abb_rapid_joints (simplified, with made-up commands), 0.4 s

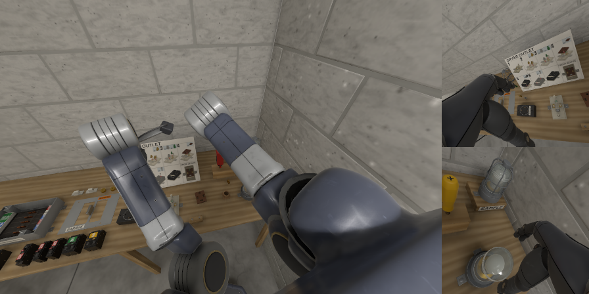R joints 3 99 147 96 15 -8 -124, 396 -487 190, -1 0 -100, 23 -97 0, 89, tips 15 -5 124, 23 99 125, 7 99 125, -10 40 65, -22 39 59. L joints -68 68 43 93 -60 -97 -3, 492 -35 470, 0 0 -100, -100 0 0, 96, tips 15 12 123, 21 -106 124, 4 -106 125, -13 -107 122, -28 -104 102. Torso joints 827. Base. Camera 101 -53 836, 60 -44 -67, -59 -81 0
T_ROB_R: MoveAbsJ [3.1,99.0,146.7,95.8,15.4,-8.5,-124.3], v10, fine, tool0;
T_ROB_R: g_MoveTo 89.2;
T_ROB_R: Set_thumb [15.0,-5.0,124.1];
T_ROB_R: Set_index [23.4,99.2,125.4];
T_ROB_R: Set_middle [6.7,99.0,125.2];
T_ROB_R: Set_ring [-9.8,40.3,65.1];
T_ROB_R: Set_little [-21.6,39.4,59.3];
T_ROB_L: MoveAbsJ [-68.4,68.3,43.5,93.0,-60.1,-96.9,-2.9], v10, fine, tool0;
T_ROB_L: g_MoveTo 96.0;
T_ROB_L: Set_thumb [15.1,12.0,123.1];
T_ROB_L: Set_index [21.1,-105.7,124.2];
T_ROB_L: Set_middle [4.0,-106.2,125.3];
T_ROB_L: Set_ring [-12.5,-106.9,121.5];
T_ROB_L: Set_little [-28.1,-104.4,102.2];
Set_torso [827.4];
Set_base [0.0,0.0,0.0];

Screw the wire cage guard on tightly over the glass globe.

T_ROB_R: MoveAbsJ [7.5,100.9,145.5,100.0,-14.8,-24.2,-114.3], v50, fine, tool0;
T_ROB_R: g_MoveTo 89.3;
T_ROB_R: Set_thumb [14.8,-5.5,124.0];
T_ROB_R: Set_index [23.4,99.0,125.5];
T_ROB_R: Set_middle [6.6,99.3,125.1];
T_ROB_R: Set_ring [-9.8,40.3,65.3];
T_ROB_R: Set_little [-21.4,39.3,58.8];
T_ROB_L: MoveAbsJ [-68.4,68.2,43.5,93.1,-60.1,-96.9,-2.9], v10, fine, tool0;
Set_base [-0.2,0.1,0.0];
